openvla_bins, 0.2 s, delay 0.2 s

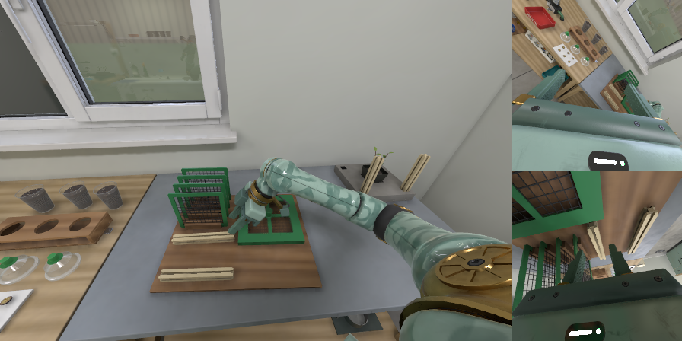R -66 152 536, -59 69 43, 7 57 -82, 44. L -413 155 -50, -29 -6 95, 74 -65 18, 110. Base. Head -35 35. Camera 523, 0 -82 -58

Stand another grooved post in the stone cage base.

121 142 137 128 128 128 103 128 128 128 128 128 128 255 128 128 128 128 128
